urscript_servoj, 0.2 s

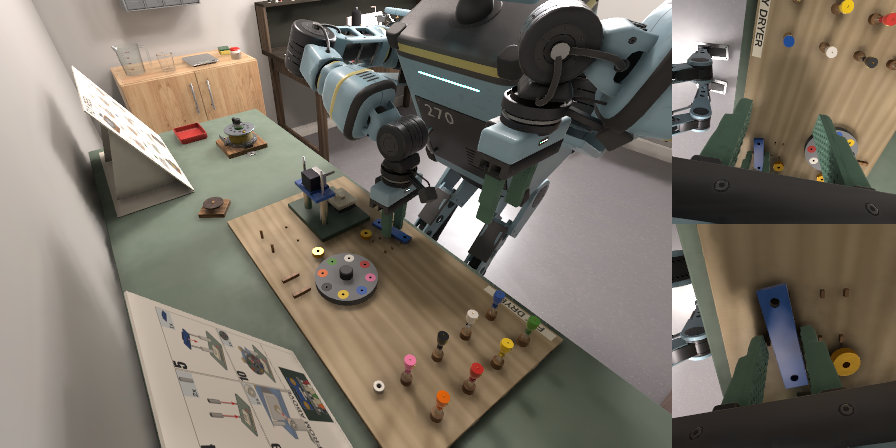R joints 129 -4 -107 97 -82 71 -2, 388 97 31, 2 1 -100, 98 18 2, 30. L joints 147 67 -94 121 111 -103 -34, 399 314 226, 0 0 -100, 100 0 0, 54. Torso joints 382. Base. Camera 800 510 522, -42 -65 -64, -83 56 -3
servoj([2.2599, -0.0776, -1.8758, 1.6851, -1.4376, 1.2317, -0.0326]) # right
rq_move(186) # right
servoj([2.5681, 1.1626, -1.6467, 2.1112, 1.9368, -1.7925, -0.5877]) # left
rq_move(130) # left
set_torso([0.382])
set_base([0.000, 0.000, 0.0000])

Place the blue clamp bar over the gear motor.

rq_move(254) # right
set_base([0.000, 0.000, 0.0002])
